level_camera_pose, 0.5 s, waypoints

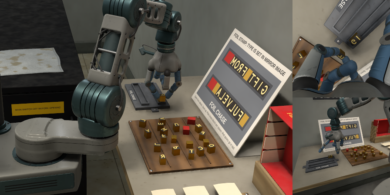R 89 696 1532, 0 100 -1, 99 0 15, 16, tips 0 -19 157, 125 0 137, 0 16 158, 24 0 98. Base. Camera 758, 2 42 91, 100 -5 0
R522674633500600499599500515016t500500500i500500500m500500500r500500500 B500500500

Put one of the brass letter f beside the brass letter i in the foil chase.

R520676654500600500597500522001t500505498i502500498m500492496
